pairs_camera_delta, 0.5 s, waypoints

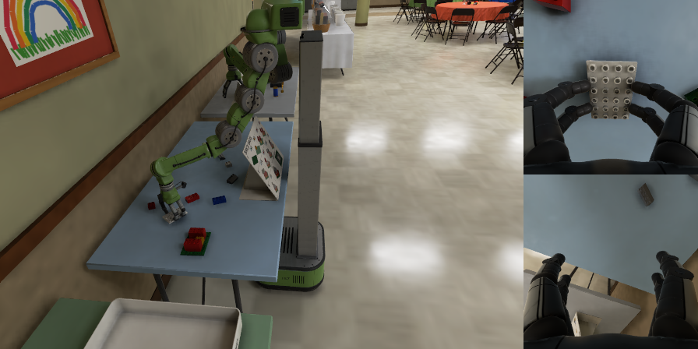R -170 -522 2001, 6 84 54, -95 21 -23, 126, tips 18 -74 147, 18 74 147, -18 74 147, -18 -74 147. L -397 182 1414, 5 84 54, 70 35 -62, 53, tips 18 34 135, 18 -34 135, -18 -34 135, -18 34 135. Base. Camera 1680, -6 -84 -54

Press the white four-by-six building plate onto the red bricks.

R: position x=+2 y=+0 z=+0 rotation rx=+0.0 ry=+0.0 rz=+0.1 middle middle_x=+0 middle_y=+0 middle_z=+0 ring ring_x=+0 ring_y=+0 ring_z=+0 | L: position x=+47 y=-16 z=-90 rotation rx=-0.7 ry=-14.8 rz=-9.7 grip=-15 thumb thumb_x=+0 thumb_y=-6 thumb_z=-2 index index_x=+0 index_y=+9 index_z=-2 middle middle_x=+0 middle_y=+9 middle_z=-2 ring ring_x=+0 ring_y=-9 ring_z=-2 | base forward=+0 left=+0 turn_left=+0.0
